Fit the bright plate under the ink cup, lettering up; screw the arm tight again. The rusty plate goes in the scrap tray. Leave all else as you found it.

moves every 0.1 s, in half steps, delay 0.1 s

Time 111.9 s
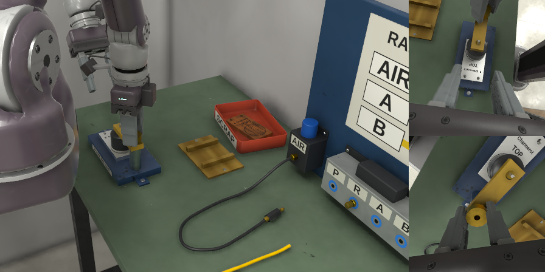C533 R470639456500600501539499592030e463522422 L450628486531578446414499450046e430514510

R504498500499610498500
R504498498499612498500
R504498498499610498500
R504498498500602500500
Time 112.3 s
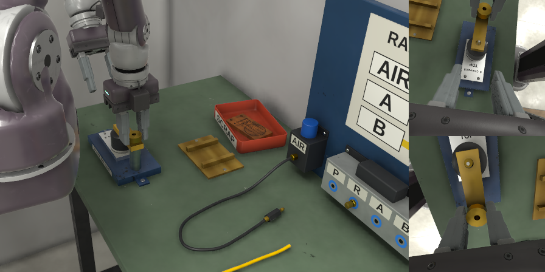C533 R470639456500600501590499543030e463522422 L450628486530578446414499450046e430514510

R503498496500564500500
R503498496498524501500
hold
hold
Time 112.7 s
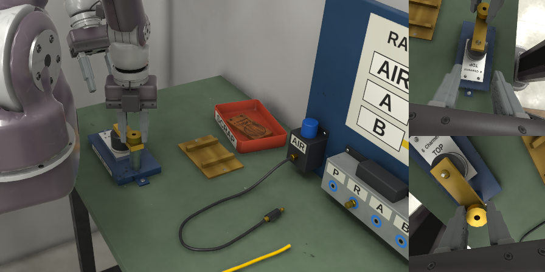C533 R471639457500600501600500505030e463522422 L450628486530578446414499450046e430514510

R501498497500498500510
hold
hold
hold
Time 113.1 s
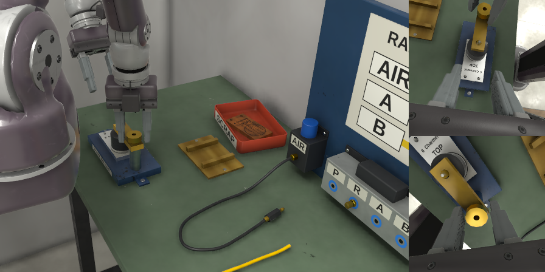C533 R471639457500600501600500505040e463522422 L451629486530578446414499450046e430514510

R498498496500492500500
R498498496500454500500
R499498498500414500500
R501500497500394500500
